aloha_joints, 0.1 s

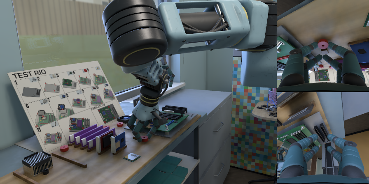R joints 97 30 -106 73 -60 90 -28, 490 -141 133, -35 14 -93, -38 -92 0, 23, tips 19 -20 131, 19 19 131, -19 19 131, -19 -19 131. L joints 94 64 -121 132 -128 56 149, 409 189 33, 35 -13 -93, 35 94 0, 21, tips 19 18 130, 19 -18 131, -19 -9 128, -19 7 128. Torso joints 675. Base. Camera -5 783 342, 56 -80 -22, -82 -56 -5
[1.641, 1.124, -2.117, 2.303, -2.237, 0.971, 2.608, 0.18, 0.019, 0.018, 0.130, 0.019, -0.018, 0.131, -0.019, -0.009, 0.128, -0.019, 0.007, 0.128, 1.700, 0.524, -1.855, 1.274, -1.055, 1.571, -0.489, 0.21, 0.019, -0.020, 0.131, 0.019, 0.019, 0.131, -0.019, 0.019, 0.131, -0.019, -0.019, 0.131, 0.675, 0.000, 0.000, 0.000]

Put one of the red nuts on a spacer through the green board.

[1.708, 1.155, -2.072, 2.344, -2.128, 1.027, 2.549, 0.05, 0.019, 0.014, 0.129, 0.019, -0.011, 0.129, -0.019, -0.012, 0.129, -0.019, 0.010, 0.129, 1.700, 0.524, -1.855, 1.275, -1.055, 1.571, -0.489, 0.21, 0.019, -0.020, 0.131, 0.019, 0.019, 0.131, -0.019, 0.019, 0.130, -0.019, -0.018, 0.130, 0.675, 0.000, 0.000, 0.000]
